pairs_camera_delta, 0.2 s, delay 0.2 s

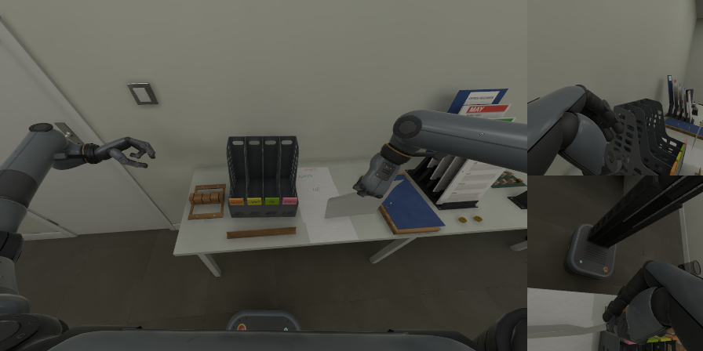R 309 46 547, -2 31 95, -49 83 -28, 0, tips 13 40 123, 23 46 124, 6 45 63, -14 43 56. L -401 -54 603, 80 51 31, -44 86 -25, 22, tips 16 -27 123, 25 -66 124, 6 -66 125, -13 -40 66. Base. Head 1 48. Camera 742, 0 -67 -74

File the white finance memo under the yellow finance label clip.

R: position x=-3 y=-50 z=-36 rotation rx=-1.9 ry=+12.1 rz=+25.4 grip=+1 thumb thumb_x=+5 thumb_y=+14 thumb_z=-5 index index_x=-1 index_y=-13 index_z=-6 middle middle_x=+0 middle_y=+0 middle_z=+0 ring ring_x=+0 ring_y=+0 ring_z=+0 | L: position x=+0 y=+0 z=+0 grip=+1 thumb thumb_x=+0 thumb_y=+0 thumb_z=+0 index index_x=+0 index_y=+0 index_z=+0 middle middle_x=+0 middle_y=+0 middle_z=+0 ring ring_x=+0 ring_y=+0 ring_z=+0 | base forward=+0 left=+0 turn_left=+0.0
